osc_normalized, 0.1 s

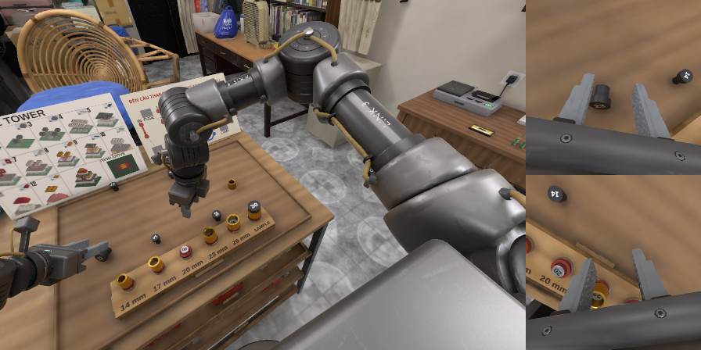R 526 -27 121, 13 16 -98, 78 -63 0, 42. L 550 224 85, 59 -40 -70, -56 -83 0, 43. Base. Camera 122 -37 595, 63 -33 -71, -46 -89 0

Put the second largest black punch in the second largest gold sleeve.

[0.000, 0.000, 0.000, 0.000, 0.000, 0.000, 0.24, 0.002, 0.006, -0.015, -0.006, -0.019, 0.002, 0.22, 0.000, 0.000, 0.000]
